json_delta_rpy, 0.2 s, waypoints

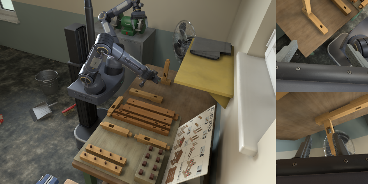R 471 39 158, 17 77 -62, -93 34 17, 47. L 193 386 377, 43 -44 -79, -71 -71 0, 110. Base. Camera 733 -1076 928, -26 74 -62, 92 38 5

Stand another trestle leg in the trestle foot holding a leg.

{"right": {"position": {"x": 1.5, "y": -56.3, "z": -1.4}, "rotation": {"roll": -5.3, "pitch": 4.3, "yaw": -7.2}}, "left": {"position": {"x": -0.1, "y": -0.2, "z": 0.1}, "rotation": {"roll": 0.1, "pitch": 0.0, "yaw": 0.0}}, "base": {"forward": 0.1, "left": 0.2, "turn_left": 0.0}}
